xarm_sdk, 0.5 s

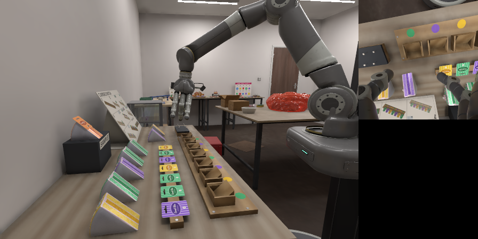R 604 -177 928, 11 2 -99, -10 99 1, 92, tips 0 -65 176, 30 122 159, 0 51 178, -30 122 159. Base. Camera 453 682 1071, 18 -96 -19, -98 -18 -1
arm.set_servo_cartesian([604.4, -177.4, 927.6, 179.6, 6.3, -174.3])
arm.set_gripper_position(515)
arm.move_thumb(0.0, -64.8, 175.8)
arm.move_index(30.3, 122.0, 159.4)
arm.move_middle(0.0, 50.8, 178.0)
arm.move_ring(-30.3, 122.0, 159.4)
base.move(0.0, 0.0, 0.0)

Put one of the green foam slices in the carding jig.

arm.set_servo_cartesian([691.4, -88.3, 907.9, 179.4, 10.5, -170.9])
arm.set_gripper_position(351)
arm.move_thumb(0.0, -47.4, 175.9)
arm.move_index(30.3, 124.6, 156.7)
arm.move_middle(0.0, 37.4, 178.1)
arm.move_ring(-30.3, 124.6, 156.7)
